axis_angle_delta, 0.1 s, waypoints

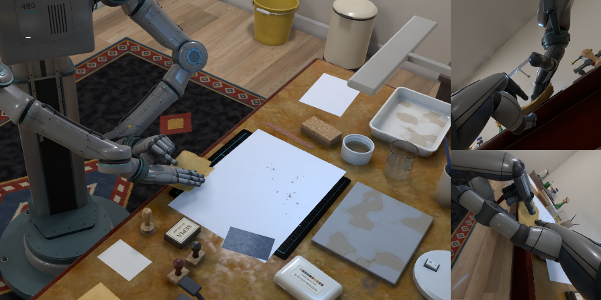R 549 194 -25, 18 18 -97, -15 98 16, 93, tips 123 8 34, 27 141 91, 4 150 97, -17 141 93, -39 120 81. L 473 230 10, 82 48 -31, -26 -18 -95, 15, tips 15 -24 122, 15 -72 123, 6 -36 86, -9 -32 79, -18 -32 70. Camera 1628 -213 1104, -68 36 -64, 41 91 7

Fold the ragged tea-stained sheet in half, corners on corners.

right position: 0.0 0.0 0.0; rotation: -0.39 -0.14 0.91 0.7; thumb: 0.0 0.0 0.0; index: 0.0 -0.1 0.1; middle: 0.0 0.0 0.0; ring: 0.0 0.0 0.0; little: -0.1 0.0 -0.1
left position: -0.4 0.6 0.0; rotation: -0.07 0.14 -0.99 0.4; gripper: 1.6; thumb: 0.0 0.0 0.0; index: 0.0 0.0 0.0; middle: 0.0 0.0 0.0; ring: 0.0 0.0 -0.1; little: 0.0 0.0 0.0
